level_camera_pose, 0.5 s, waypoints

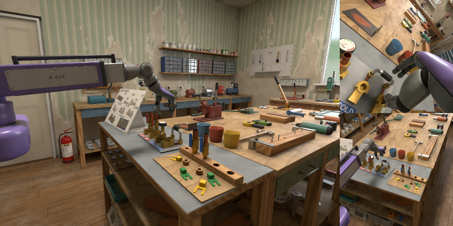R -19 154 856, 3 100 -6, 87 0 49, 47, tips 15 17 122, 24 79 123, 6 79 123, -9 31 78, -18 33 69. Base. Camera 323, 0 18 98, 100 0 0
R495539464503600494587500549047t500500500i500500500m500500500r500500500l500500500 B500500500

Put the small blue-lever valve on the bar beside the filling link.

R514538434502600496587500550047r500500499l500500501
